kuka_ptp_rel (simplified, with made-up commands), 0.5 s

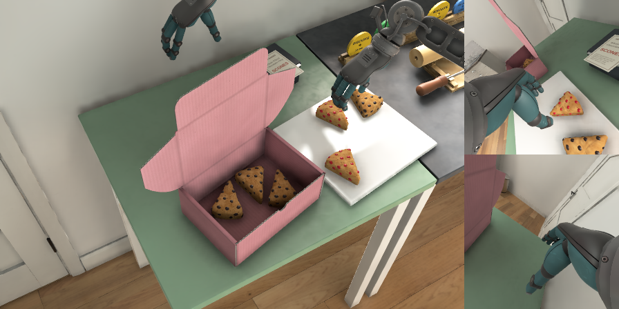R joints 18 15 -15 103 9 -81 18, 585 -209 248, 0 0 -100, 100 0 0, 96, tips 15 -12 123, 21 106 124, 4 106 125, -13 107 122. L joints -4 20 -64 120 -30 -86 68, 277 6 123, 0 0 -100, -100 -6 0, 61, tips 15 -9 124, 21 -85 126, 4 -84 125, -13 -85 122. Torso joints 549. Base. Camera 958 635 1009, -30 -54 -79, -87 49 -1

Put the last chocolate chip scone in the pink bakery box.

R: PTP_REL {A1 0.12, A2 -0.01, A3 0.00, A4 -0.12, A5 0.01, A6 0.03, A7 -0.03}
L: PTP_REL {A1 -7.96, A2 -2.85, A3 -7.31, A4 -1.04, A5 -13.05, A6 -5.21, A7 8.74}
L: GRIP(60.5)
